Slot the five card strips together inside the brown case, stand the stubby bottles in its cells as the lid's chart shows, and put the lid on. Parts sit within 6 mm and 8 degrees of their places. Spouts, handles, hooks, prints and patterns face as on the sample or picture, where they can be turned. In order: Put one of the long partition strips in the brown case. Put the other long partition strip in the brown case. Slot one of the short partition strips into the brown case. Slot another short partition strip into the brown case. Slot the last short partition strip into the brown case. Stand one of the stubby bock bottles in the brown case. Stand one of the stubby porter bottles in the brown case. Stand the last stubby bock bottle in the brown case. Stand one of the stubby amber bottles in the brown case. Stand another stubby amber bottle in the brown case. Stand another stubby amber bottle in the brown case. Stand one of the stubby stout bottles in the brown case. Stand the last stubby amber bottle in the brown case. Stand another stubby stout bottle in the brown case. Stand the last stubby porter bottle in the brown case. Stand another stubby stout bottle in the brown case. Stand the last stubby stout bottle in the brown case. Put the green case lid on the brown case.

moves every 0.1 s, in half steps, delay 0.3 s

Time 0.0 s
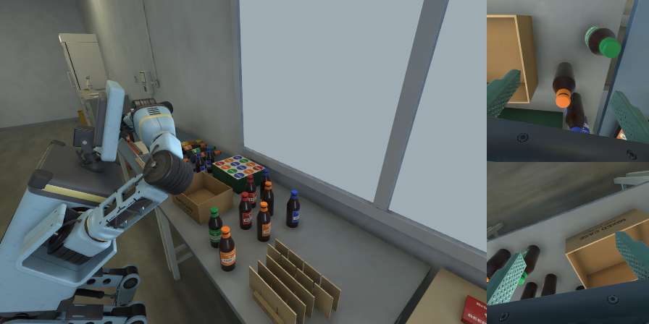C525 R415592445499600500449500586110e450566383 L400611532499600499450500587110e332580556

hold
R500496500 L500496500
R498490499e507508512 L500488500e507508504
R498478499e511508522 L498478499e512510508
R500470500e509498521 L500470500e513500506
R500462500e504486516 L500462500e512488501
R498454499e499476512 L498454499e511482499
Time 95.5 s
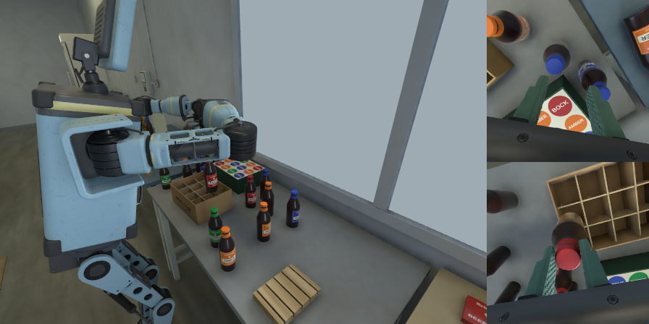C525 R456599475492599493440500580029e495555411 L431615571490599502522500598047e360558567

R410500556e449492581
R411498555e444492578
R416498552e444496570
R423498547e444496561
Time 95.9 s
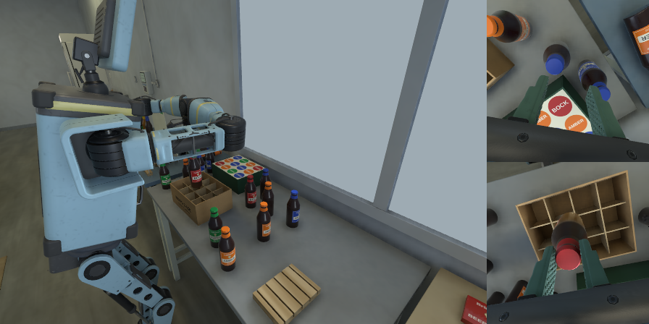C525 R436599487492599493440501580029e486555429 L431615571490599502522500598047e360558567

R443498534e457498542
R465498522e472498526
R485498510e487498511
hold
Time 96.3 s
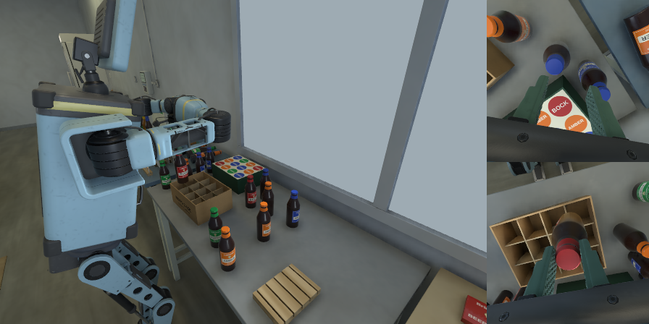C525 R418600499492599493440501580029e474554445 L431615571490599502522500598047e360558567

hold
hold
R499508496
R500522494
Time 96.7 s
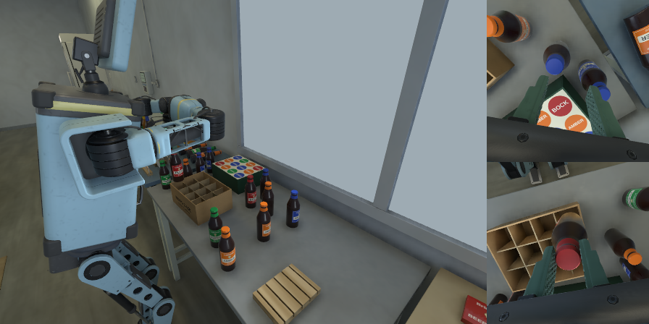C525 R413600502492599493440500580029e470553449 L431615571490599502522500598047e360558567

R500536494
R502542494
R501548496
R501554498
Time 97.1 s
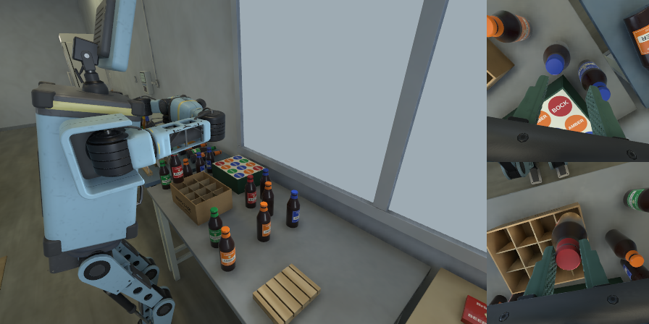C525 R413602501492599493440500580029e470555448 L431615571490599502522500598047e360558567

R500566500
R500576500
R500572500500498500500e497534497
R500558500e496524499
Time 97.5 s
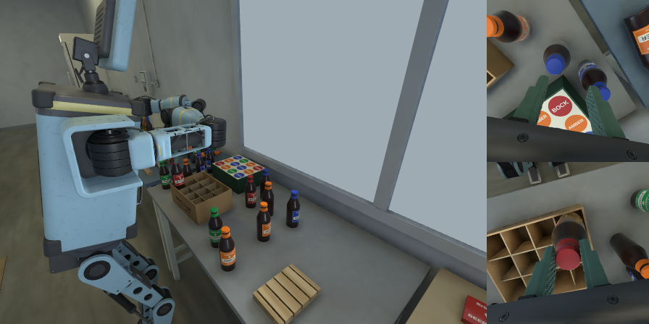C525 R413613500492599494440500580029e471561448 L431615571490599502522500598047e360558567

R500540500
R498526499500500500518
R501512498
R501508498
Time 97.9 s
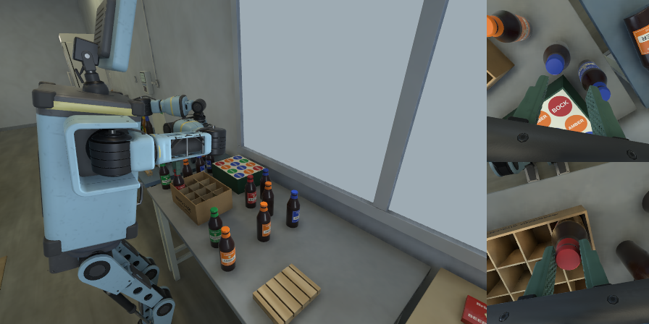C525 R413629500492599493439500579029e470569447 L431615571490599502522500598047e360558567

hold
hold
hold
R500486500
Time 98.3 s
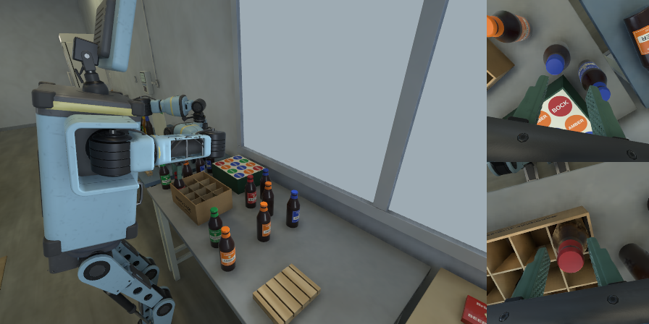C525 R413632500492599493439500579047e469571447 L431615571490599502522500598047e360558567

R500470500
R502444499
R504428493
R517434476
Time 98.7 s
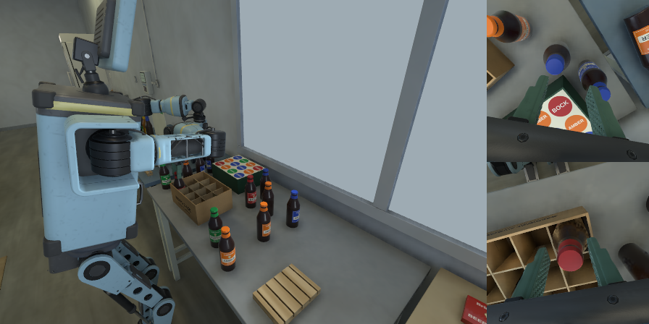C525 R413630500492599494439500579047e469570447 L431615571490599502522500598047e360558567

R533454453498500501500e543472462
R549478433497502503500
R559500419
R563510411497500503500
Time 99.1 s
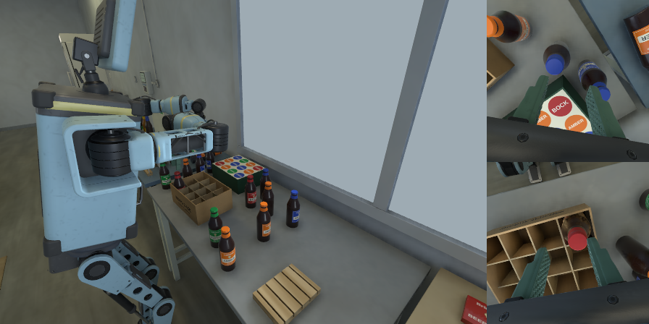C525 R416617496492599494439500579047e473564445 L431615571490599502522500598047e360558567

R563510411
R561512411497500503500
R561512411e545500396
R563512411498500501500e538496392
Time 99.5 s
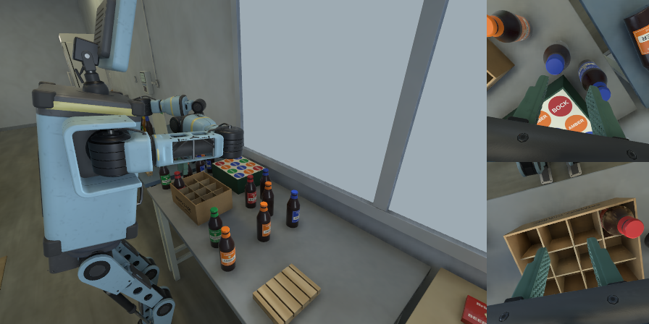C525 R429617479490599492440500580047e486563430 L431615571490599502522500598047e360558567

R563510411498498501500e528496388
R563512411495500503500
R563510413
R563512411498500501500
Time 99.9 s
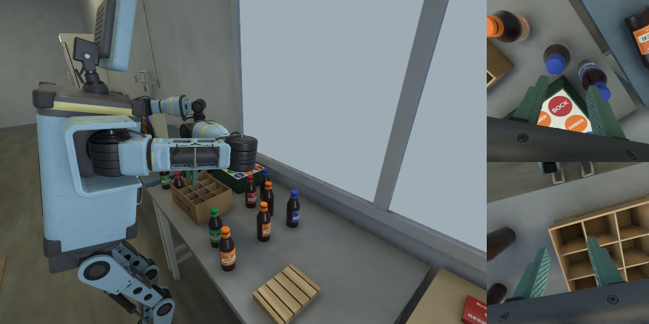C525 R442619460488599491440500580047e496564407 L431615571490599502522500598047e360558567

R561510413498498501500
R557510418498500501500
R550508429498500501500
R537506448498500501500
